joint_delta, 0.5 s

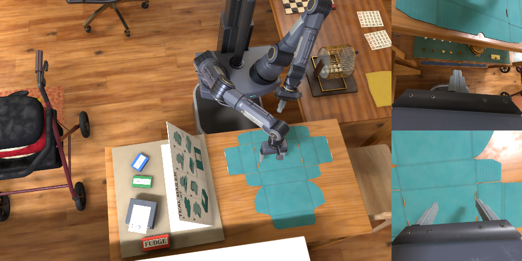R joints -18 59 30 46 -49 83 40, 624 26 906, 22 1 -98, 0 -100 -1, 88. L joints -6 -6 3 141 -15 17 18, 349 145 844, 48 -30 -83, -8 -95 30, 0. Torso joints 359. Base. Camera 1148 -443 2575, -39 7 -92, 14 99 2

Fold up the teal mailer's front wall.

R449609472370482489483500 L499500498500503500497500 B500500500
